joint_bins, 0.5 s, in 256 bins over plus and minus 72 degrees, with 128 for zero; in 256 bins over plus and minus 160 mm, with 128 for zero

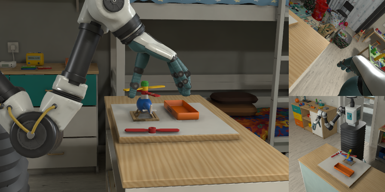R joints 37 19 126 23 -118 13, 481 -296 253, 4 4 -100, 100 2 4, 96, tips 15 -12 123, 21 106 124, 4 106 125, -13 107 122, -28 104 102. Torso joints 306. Base. Camera 275 -1140 419, 20 96 -20, 98 -20 2

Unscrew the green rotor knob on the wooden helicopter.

126 126 124 125 130 125 255 128 128 128 128 128 128 128 128 128 128 128 128 128 128 128 163 128 128 128
